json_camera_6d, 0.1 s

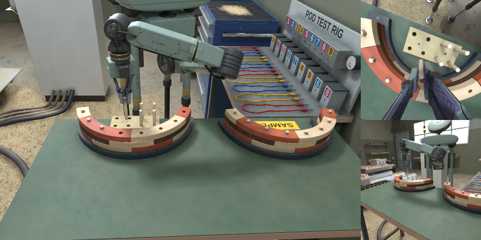R -197 -78 959, -3 82 58, 92 -20 34, 9. Base. Camera 636, 4 -82 -58
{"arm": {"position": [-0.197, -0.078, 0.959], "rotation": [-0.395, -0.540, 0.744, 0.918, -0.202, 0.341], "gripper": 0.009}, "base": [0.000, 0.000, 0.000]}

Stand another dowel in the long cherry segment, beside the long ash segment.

{"arm": {"position": [-0.196, -0.079, 0.899], "rotation": [-0.396, -0.536, 0.745, 0.918, -0.204, 0.341], "gripper": 0.000}, "base": [0.000, 0.000, 0.000]}
